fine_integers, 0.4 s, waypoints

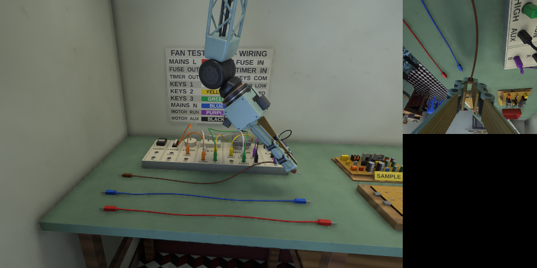R 150 -589 106, -65 21 -73, -35 -94 5, 11. Base. Camera 361 2 416, 8 -93 -36, -100 -8 1
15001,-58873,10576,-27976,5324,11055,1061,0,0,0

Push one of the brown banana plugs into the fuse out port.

21138,-60436,14422,-28049,9577,5296,0,-14,2,0
